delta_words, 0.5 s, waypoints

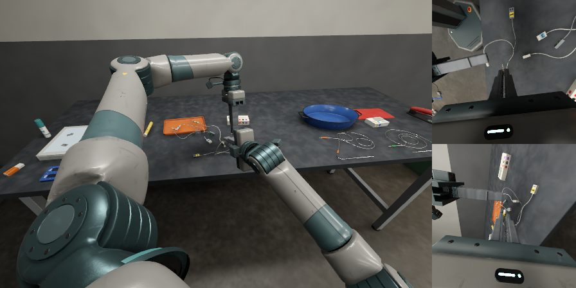R 45 426 570, -32 41 85, 12 91 -39, 7. L 77 424 634, 9 96 -27, -28 28 92, 5. Camera 1388, 0 61 79, 100 0 0

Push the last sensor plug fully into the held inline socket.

R left 1 near 1 tipaway 0 close 7 L right 24 up 2 near 34 tipnear 2 ccw 4 close 5
